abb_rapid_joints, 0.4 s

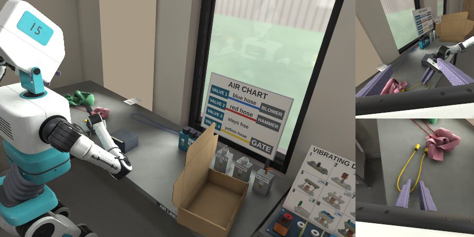R joints 40 13 -64 112 -145 68 14, 412 145 818, 32 65 -69, 90 -44 0, 22. L joints -24 54 76 130 -50 82 -26, 313 307 1133, 59 -74 -31, -79 -61 -4, 128. Torso joints 296. Base. Camera -375 -1052 1669, 71 52 -47, 62 -78 8
T_ROB_R: MoveAbsJ [40.3,12.9,-64.1,111.6,-145.0,68.3,13.6], vmax, fine, tool0;
T_ROB_R: g_MoveTo 22.0;
T_ROB_L: MoveAbsJ [-24.4,54.3,76.5,129.8,-49.9,81.6,-25.9], vmax, fine, tool0;
T_ROB_L: g_MoveTo 128.0;
Set_torso [295.7];
Set_base [0.0,0.0,0.0];

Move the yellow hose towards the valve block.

T_ROB_R: MoveAbsJ [40.4,13.3,-63.8,112.7,-144.8,69.1,14.0], vmax, fine, tool0;
T_ROB_R: g_MoveTo 0.0;
